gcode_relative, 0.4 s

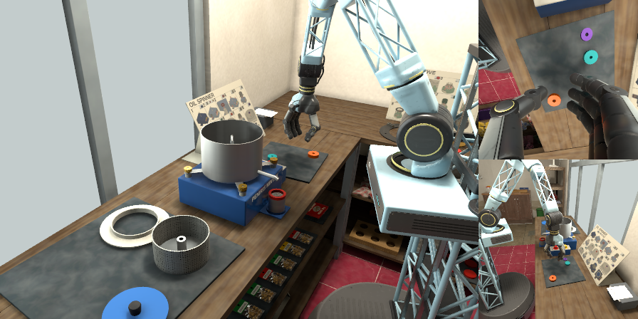R 396 -408 142, 3 -1 -100, 83 -55 3, 38, tips 0 -32 176, 30 29 178, 0 29 178, -30 29 178. Base. Camera 376 1022 755, 17 -87 -46, -98 -20 1

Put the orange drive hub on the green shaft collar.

G91 G1 X-45.9 Y-60.3 Z-54.6 A-0.1 B0.1 C-0.2 S38.0
